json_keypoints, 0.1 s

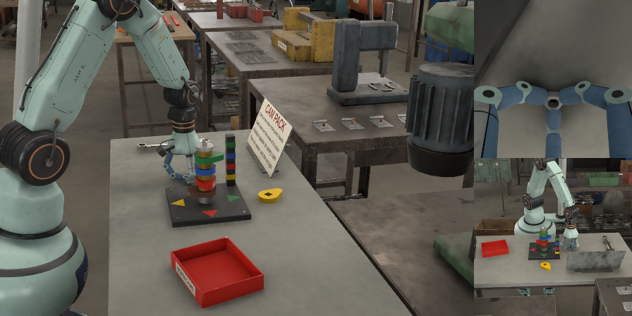R 310 244 -1, 1 0 -100, -20 98 0, 15, tips 0 -15 132, 13 8 132, -13 8 132. Base. Camera 186 -1155 640, 17 91 -38, 98 -19 0
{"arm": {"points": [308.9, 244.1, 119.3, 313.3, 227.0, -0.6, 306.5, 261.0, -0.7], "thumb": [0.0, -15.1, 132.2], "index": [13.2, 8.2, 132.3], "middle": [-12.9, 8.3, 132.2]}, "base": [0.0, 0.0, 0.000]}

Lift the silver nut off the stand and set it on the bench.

{"arm": {"points": [308.9, 244.0, 119.2, 313.6, 226.1, -0.7, 306.1, 261.9, -0.8], "thumb": [0.0, -17.1, 132.2], "index": [15.2, 9.2, 132.3], "middle": [-14.9, 9.3, 132.2]}}
